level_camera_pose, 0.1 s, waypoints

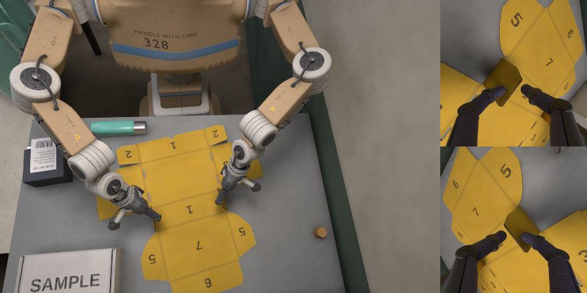R -120 879 97, 38 90 -21, -79 44 44, 22, tips 0 -19 146, 0 19 146. L 91 880 157, -21 90 -38, -44 -44 -79, 23, tips 0 20 146, 0 -20 147. Base. Camera 960, 9 93 35, 99 -10 0
R470720274538590479421544544022t500500500i500500500 L523720289479590462456456421023t500500500i500500500 B500500500

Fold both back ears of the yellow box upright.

R481726277539590479421544543022i500500501 L512726286479590462456456422022i500501500
